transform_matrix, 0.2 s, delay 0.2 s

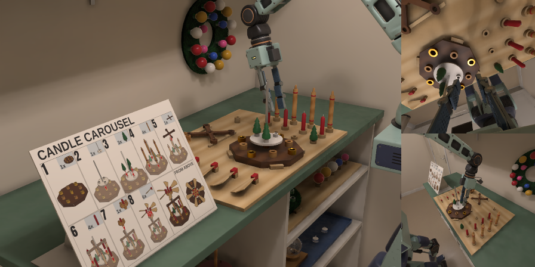R 474 -33 155, -34 8 -94, -22 -98 0, 40. Base. Camera -272 1395 649, 55 -76 -35, -81 -59 0
matrix: 0.914 -0.219 -0.340 0.474 -0.205 -0.976 0.077 -0.033 -0.349 0.000 -0.937 0.155; gripper: 0.040
base: 0.000 0.000 0.000

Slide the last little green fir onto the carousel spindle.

matrix: 0.673 -0.695 -0.251 0.404 -0.649 -0.719 0.250 -0.113 -0.355 -0.006 -0.935 0.115
